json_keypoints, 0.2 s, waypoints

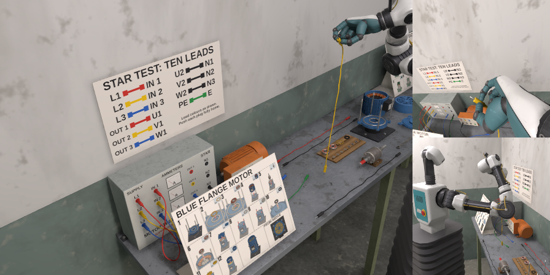R 394 -261 584, 62 48 -62, 69 -71 13, 0, tips 21 36 107, 21 54 109, 7 45 63, -10 43 55, -22 42 50. Base. Camera 474 1017 1004, 26 -81 -52, -96 -25 -9
{"arm": {"points": [320.1, -318.7, 658.8, 387.2, -253.7, 582.8, 401.0, -267.9, 585.4], "thumb": [20.8, 35.7, 106.9], "index": [20.9, 54.5, 108.6], "middle": [6.8, 45.3, 62.6], "ring": [-9.9, 43.3, 55.2], "little": [-22.0, 42.4, 50.1]}, "base": [0.0, 0.0, 0.000]}

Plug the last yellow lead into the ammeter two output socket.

{"arm": {"points": [318.7, -318.4, 659.0, 386.0, -253.6, 582.9, 400.3, -268.8, 585.6], "thumb": [21.1, 45.7, 101.8], "index": [21.0, 45.5, 102.7], "middle": [6.8, 45.3, 62.7], "ring": [-10.3, 42.7, 55.5], "little": [-21.4, 42.1, 50.2]}, "base": [-0.1, 0.0, -0.001]}
